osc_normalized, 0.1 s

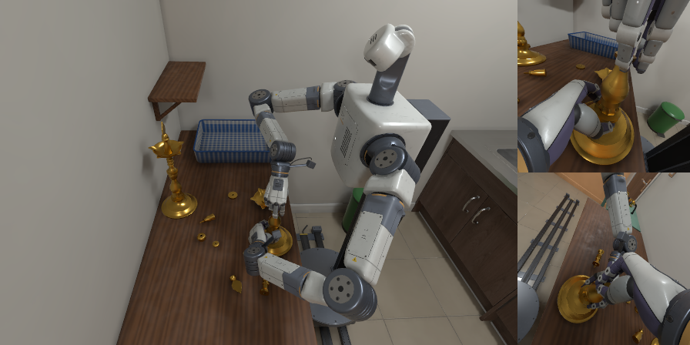R 336 109 973, -4 1 -100, 26 96 0, 0, tips 18 41 122, 23 48 125, 4 58 127, -10 43 56, -22 42 51. L 354 108 852, -62 -45 -64, -50 86 -12, 39, tips 16 -22 124, 24 -79 125, 6 -73 125, -10 -43 56, -22 -42 51. Base. Camera 476 770 1721, -6 -76 -64, -100 5 4

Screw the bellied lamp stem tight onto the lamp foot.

[0.000, 0.000, 0.000, 0.000, 0.000, 0.000, 1.00, -0.012, -0.087, 0.037, 0.025, 0.092, 0.037, 0.002, 0.080, 0.030, 0.001, -0.010, 0.023, -0.005, 0.005, 0.013, 0.000, 0.000, 0.000, 0.000, 0.000, 0.000, 0.50, 0.000, 0.000, 0.000, 0.000, 0.000, 0.000, 0.000, 0.000, 0.000, 0.000, 0.000, 0.000, 0.000, 0.000, 0.000, 0.000, 0.000, 0.000]
